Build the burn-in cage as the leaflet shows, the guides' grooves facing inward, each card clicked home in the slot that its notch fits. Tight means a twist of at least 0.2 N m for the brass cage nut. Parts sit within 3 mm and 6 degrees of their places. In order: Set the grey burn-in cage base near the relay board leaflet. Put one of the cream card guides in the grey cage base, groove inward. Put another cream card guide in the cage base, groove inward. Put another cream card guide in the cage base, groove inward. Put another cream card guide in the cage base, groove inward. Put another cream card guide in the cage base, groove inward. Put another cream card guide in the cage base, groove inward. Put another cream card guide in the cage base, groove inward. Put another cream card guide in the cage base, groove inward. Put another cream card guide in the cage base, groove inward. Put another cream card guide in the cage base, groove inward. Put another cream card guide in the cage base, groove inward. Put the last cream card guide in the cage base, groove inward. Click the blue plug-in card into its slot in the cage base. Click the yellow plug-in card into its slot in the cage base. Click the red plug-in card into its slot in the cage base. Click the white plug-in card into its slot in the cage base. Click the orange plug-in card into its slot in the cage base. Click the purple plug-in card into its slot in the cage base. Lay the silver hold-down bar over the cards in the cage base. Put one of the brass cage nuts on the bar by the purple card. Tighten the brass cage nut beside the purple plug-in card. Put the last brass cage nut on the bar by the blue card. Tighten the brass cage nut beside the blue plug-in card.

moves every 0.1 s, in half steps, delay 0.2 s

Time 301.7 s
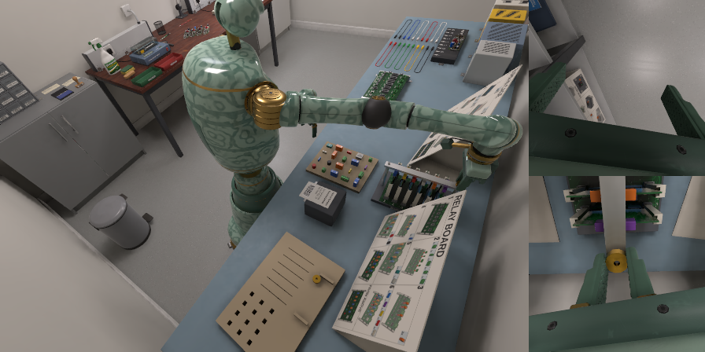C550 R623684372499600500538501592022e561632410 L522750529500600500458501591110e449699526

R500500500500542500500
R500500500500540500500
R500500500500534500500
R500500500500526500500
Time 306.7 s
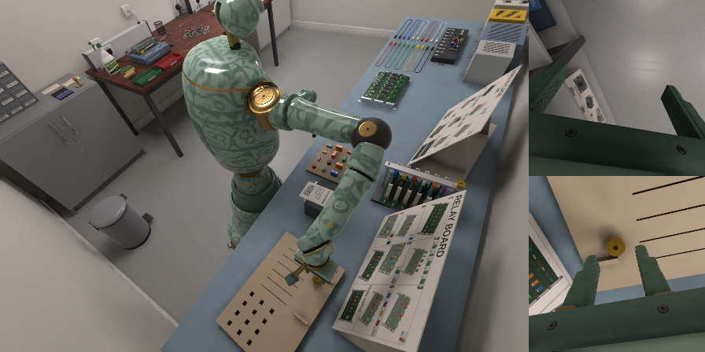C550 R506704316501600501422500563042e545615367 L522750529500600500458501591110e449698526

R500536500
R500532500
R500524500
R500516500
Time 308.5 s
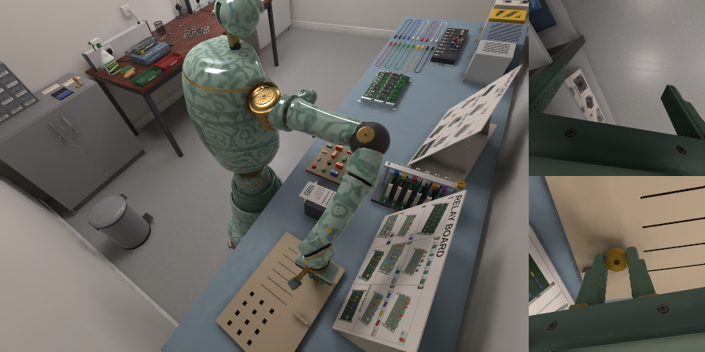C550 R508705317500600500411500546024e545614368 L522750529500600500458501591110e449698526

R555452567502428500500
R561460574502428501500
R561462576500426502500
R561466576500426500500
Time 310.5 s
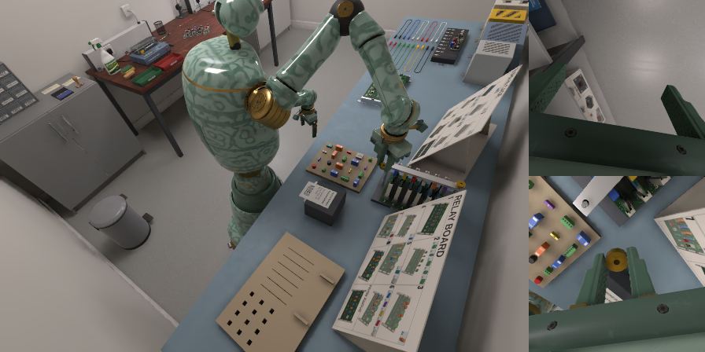C550 R572673394500600499555500417024e540575443 L522750529500600500458501591110e449698526

R520510524502482500500
R509508510
hold
hold
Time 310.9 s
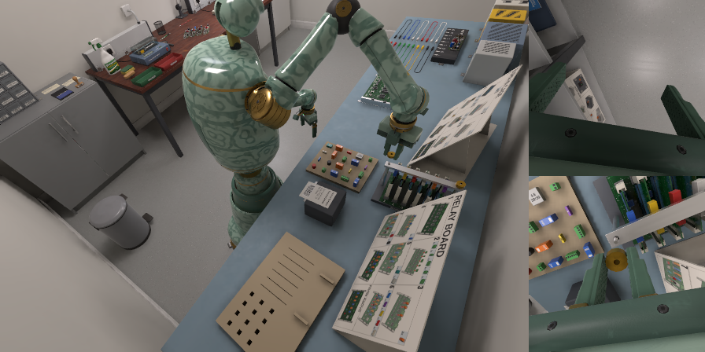C550 R579674401499600500573500432024e540576445 L522750529500600500458501591110e449698526

hold
R500502498
R500506498500500498500
R498508499
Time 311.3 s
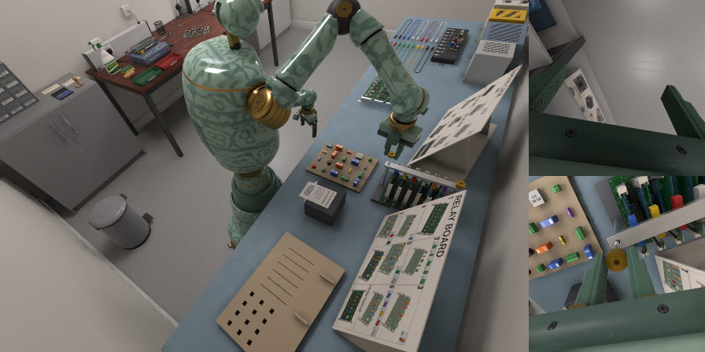C550 R579674402500600500573500431024e540576445 L522750529500600500458501591110e449698526

R498508499
R498508500
R498510500
R498510500
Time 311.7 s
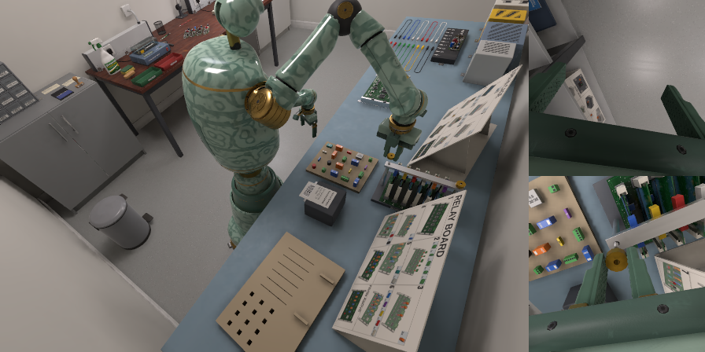C550 R579676401500600500573499432024e540577445 L522750529500600500458501591110e449698526

R500508500501500498500
R500508500
R498508500
R498510499
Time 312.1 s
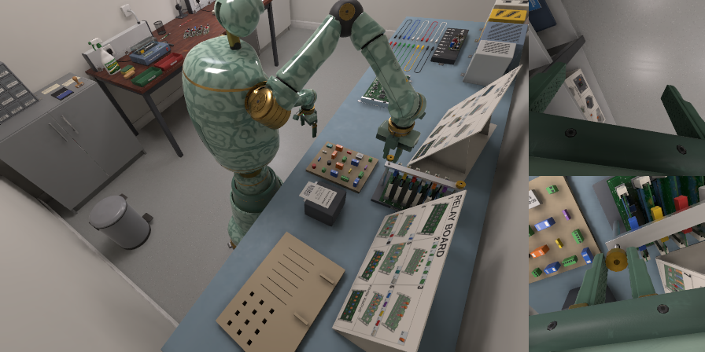C550 R579678402501600500573499432024e541577444 L522750529500600500458501591110e449698526

R500510498
R500508500
R500508500
R498508500
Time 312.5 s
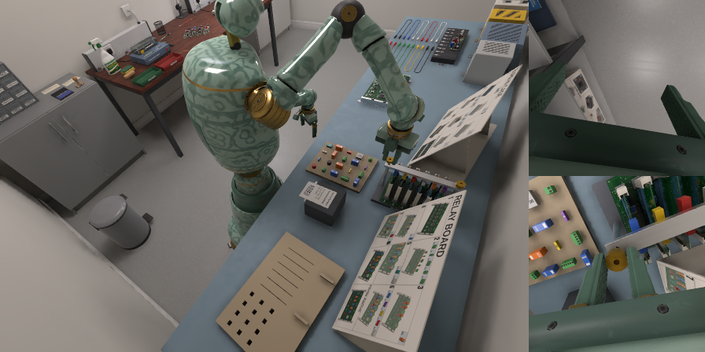C550 R579681401501600500573499431024e542578443 L522750529500600500458501591110e449698526

R498510500
hold
R500502498
R498502499
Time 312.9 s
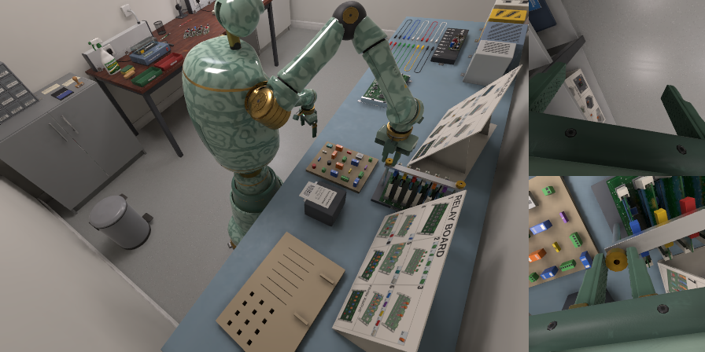C550 R579682402501600500573499431024e543579443 L522750529500600500458501591110e449698526

hold
hold
R498502499500546500500
R498502499500592502500
R500502500500610502500
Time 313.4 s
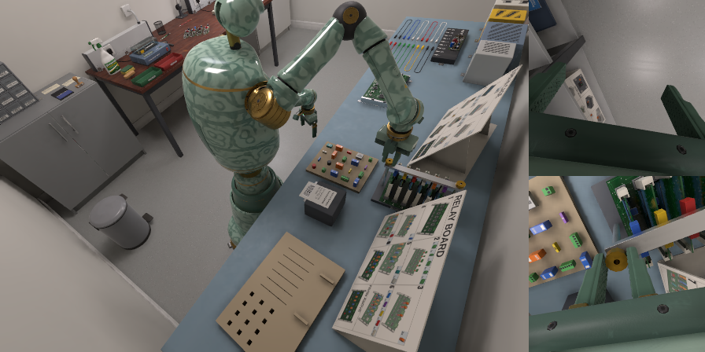C550 R579682402501600500564499423024e543580445 L522750529500600500458501591110e449698526

R500502500500612500500
R500502500500614500500
R500502500500612500500e504540526
R500502500502612500500
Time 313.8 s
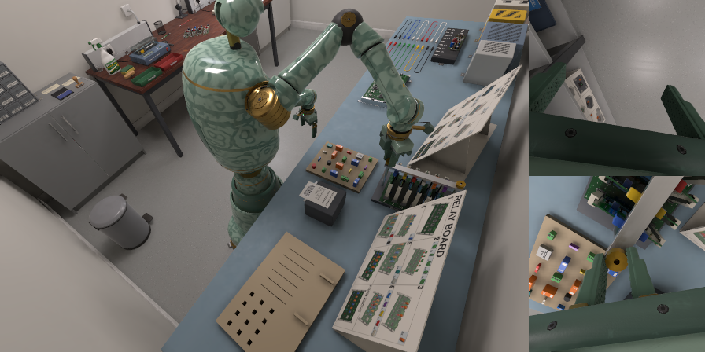C550 R579683402501600500488500401024e544590454 L522750529500600500458501591110e449698526

R500502498502612500500
R500502500502612500500
R500502500502614500500
R502502500502614500500
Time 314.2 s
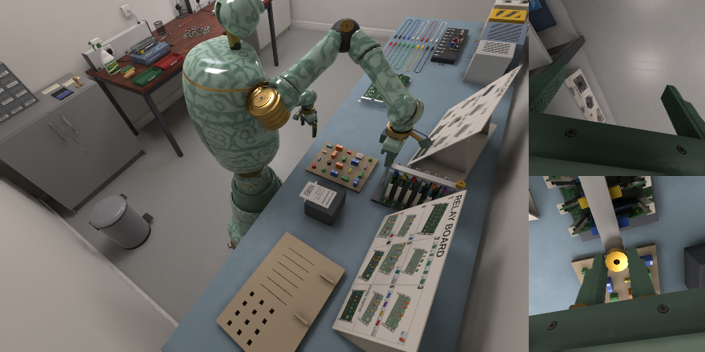C550 R579683402500600500420500441024e544598459 L522750529500600500458501591110e449699526

R502502500502612500500e503538512
R501502498502612500500
R501502498502612500500
R500502498500612500500e499538513
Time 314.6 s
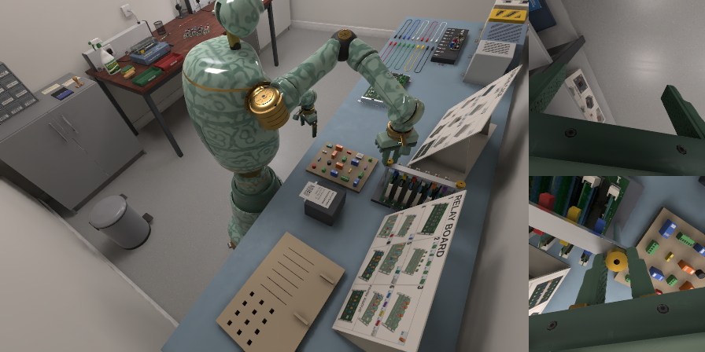C550 R579683402500600500400500509024e545607462 L522750529500600499458501591110e449698526

R500502500500612500500
R500502500500614500500
R500502500502614500500
R500502500502614500500e500536502
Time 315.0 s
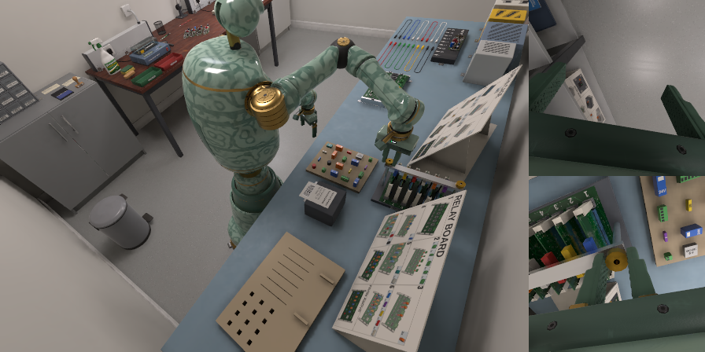C550 R579683401500600500438500579024e545615465 L522750529500600500458501591110e449699526

R500502500502612500500
R500502500502612500500
R500502500502612500500e500536500
R500502500502614500500
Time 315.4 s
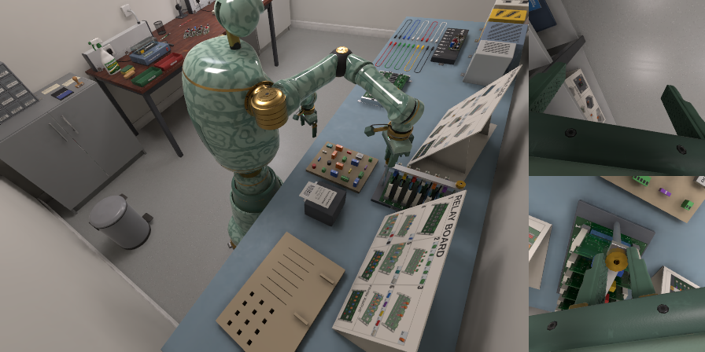C550 R579683401500600500516500599024e544623465 L522750529500600500458501591110e449698526

R500502500504612499500
R500502500504612499500
R500502500501606498500e497534497
R500502500501568498500
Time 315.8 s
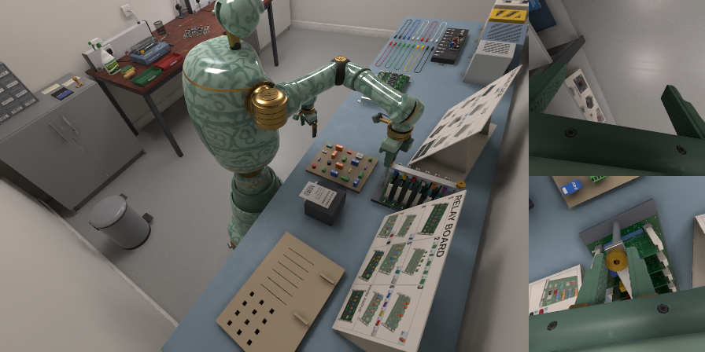C550 R579683401500600500588500547024e544631465 L522750529500600500458501591110e449699526

R500502502501526498500
hold
hold
R500500500500500500500
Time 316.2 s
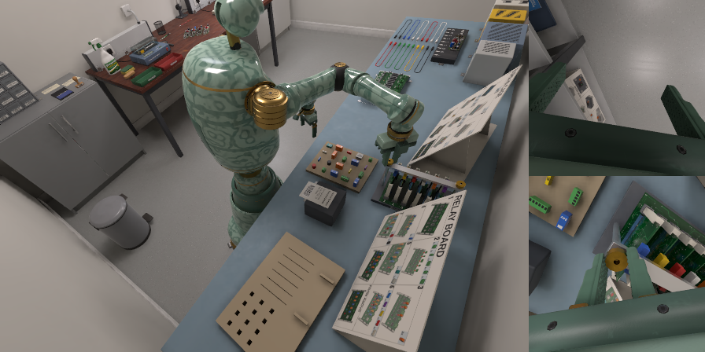C550 R579683401500600500598500519024e544633465 L522750529500600500458501591110e449699526

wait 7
R500500500500498500510
R500500500500486498508
R500500502500466498500
R500500500500434500500
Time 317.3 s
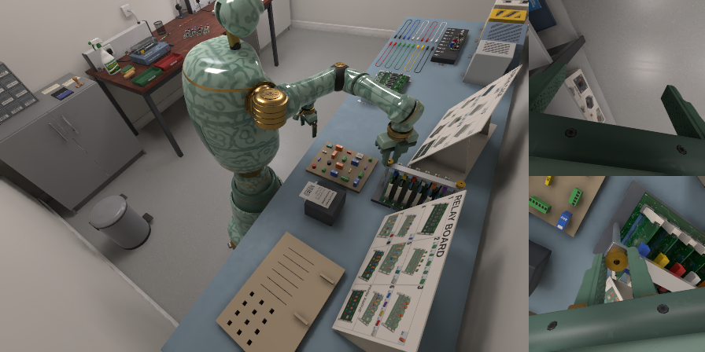C550 R579683401500600500597500523032e544633465 L522750529500600500458501591110e449699526

R500500500500408500500
R500500500500394500500e504460501
R498498500500392500500
R498498499498392499500
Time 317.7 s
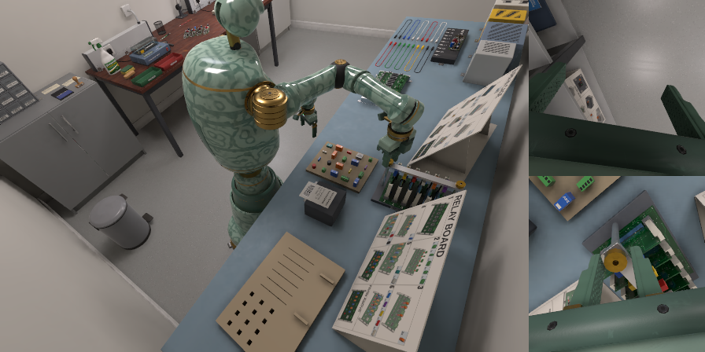C550 R579683401501600501574499568032e544628465 L522750529500600500458501591110e449699526

R498498499498392499500e500464500
R500500500498390500500
R500498500498392500500
R498500499498392500500e501462496
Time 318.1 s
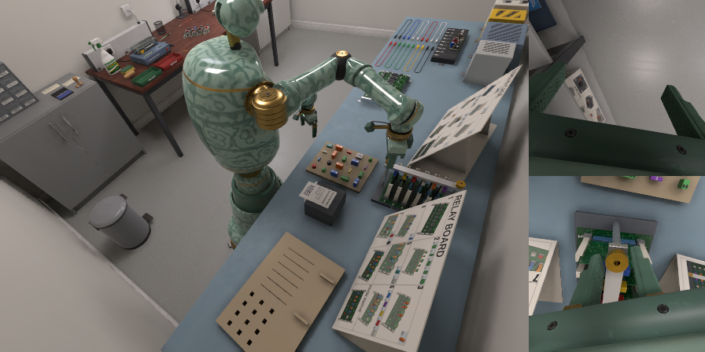C550 R579683401501600501502499600032e545620465 L522750529500600499458501591110e449699526

R498498499498392500500
R500498500500392500500
R500498500500392500500
R498500500498390500500e500462490
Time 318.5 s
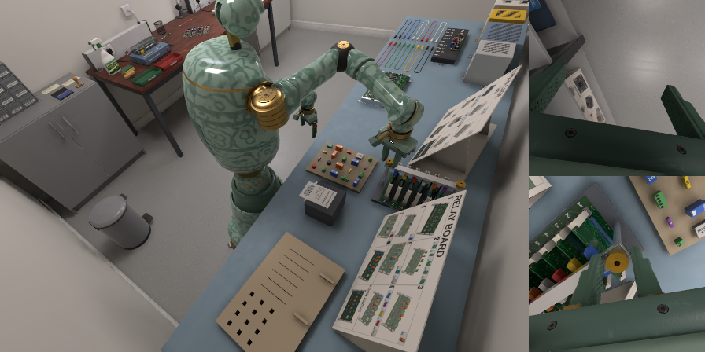C550 R579683401500600500430500571032e545612464 L522750529500600500458501591110e449699526

R498498499498390499500
R498498499498392499500
R500498500498392500500e499460486
R500498500498392500500
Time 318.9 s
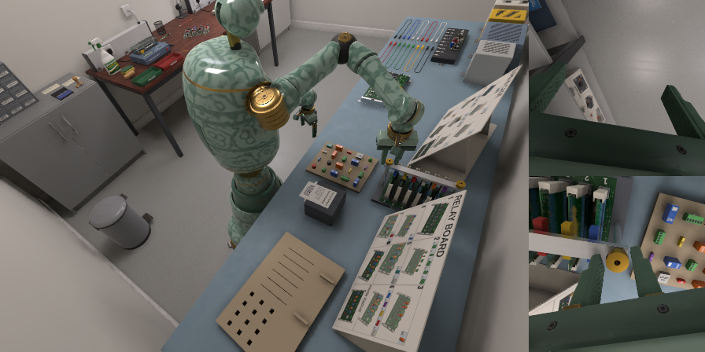C550 R579683401501600500401501488032e545604461 L522750529500600500458501591110e449699526

R500498500500392500500
R498500499500392500500
R500500498500390500500e500458473
R498500499500392500500
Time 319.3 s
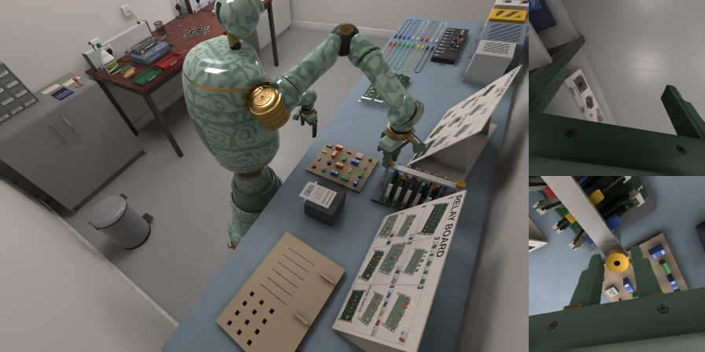C550 R579683401500600500440500420032e545596457 L522750529500600500458501591110e449699526

R498498500500392498500
R498498500498392500500
R500498500498392500500e497458462
R500500500500392500500
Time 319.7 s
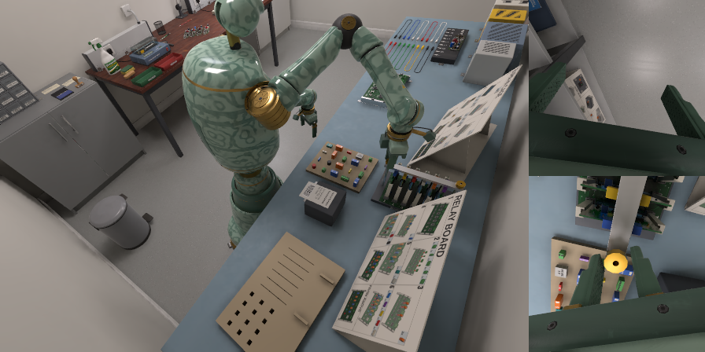C550 R579683401501600500516500401032e544587451 L522750529500600500458501591110e449698526

R498500499500390500500
R498498499500390500500
R500498500500392500500
R500498500500392500500
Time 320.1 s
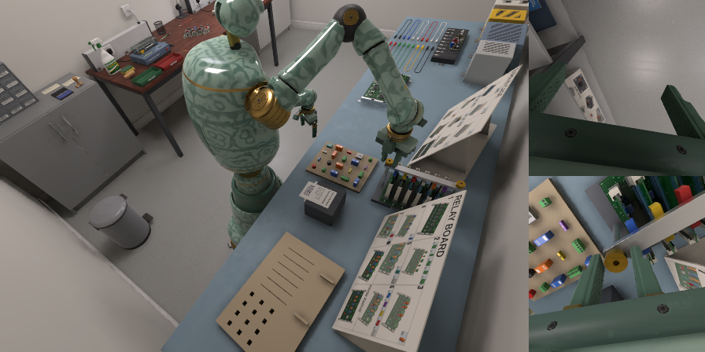C550 R579683401501600500583499444032e543578441 L522750529500600500458501591110e449698526

R498498500500400500500
R498498500500438500500
R500500500500476500500
hold
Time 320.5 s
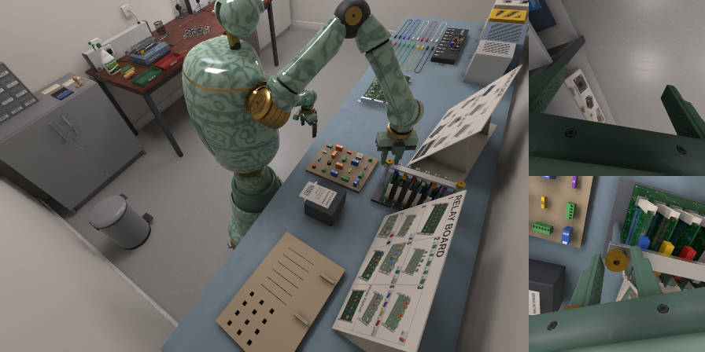C550 R579683402501600501600499507032e542572432 L522750529500600500458501591110e449698526

hold
R498498499500548500468
R498498499500594500500
R498500500500612500500
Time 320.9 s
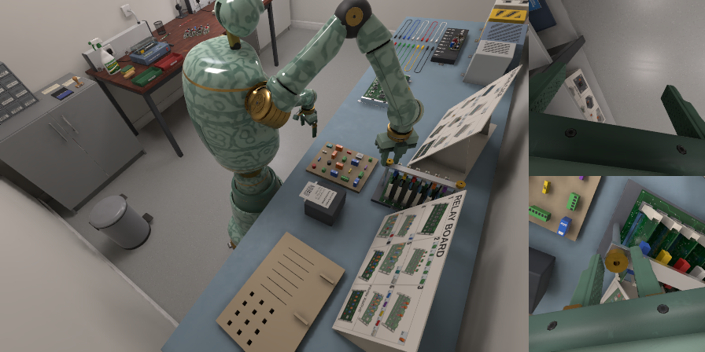C550 R579683401501600500600499496024e542573433 L522750529500600500458501591110e449698526

R500500500500612500500
R500500500500610500500
R500500500500612500500
R502500500500612500500
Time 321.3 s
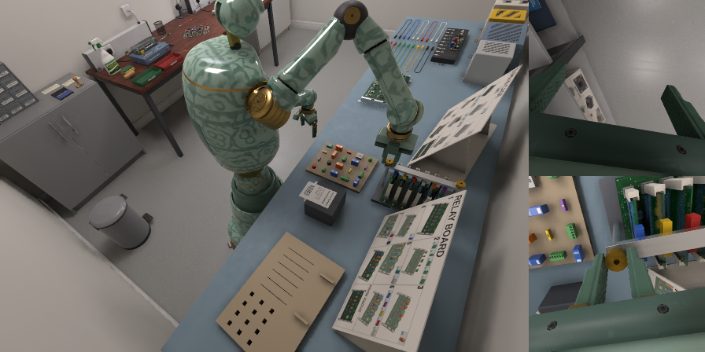C550 R579683401501600500565500424023e544581444 L522750529500600500458501591110e449698526

R502500500500610500500
R502500500500610500500
R502500500500612500500
R501500498500612500500
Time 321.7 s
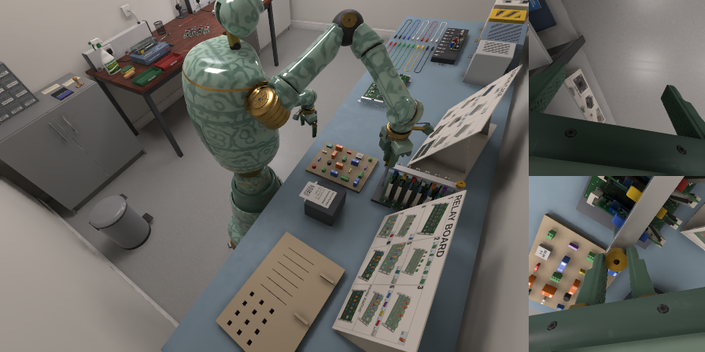C550 R579683402500600500489500401023e544590454 L522750529500600500458501591110e449698526

R501500498500612500500e501536522
R501500498500610500500
R501500498500610500500
R501500498500610498500
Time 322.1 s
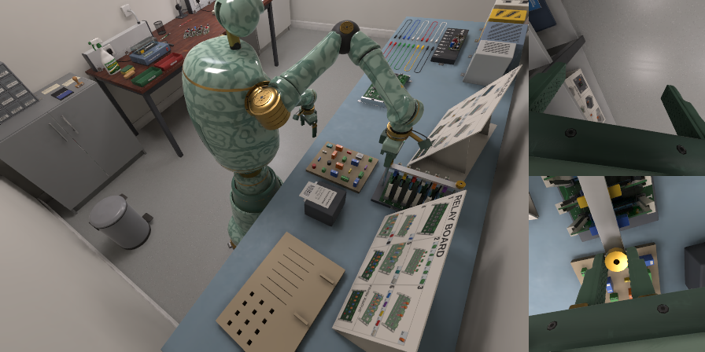C550 R579683402500600500426500433023e545599459 L522750529500600500458501591110e449699526

R501500498500612498500
R501500498502612500500e502536510
R501500498502612500500
R499500496500612500500
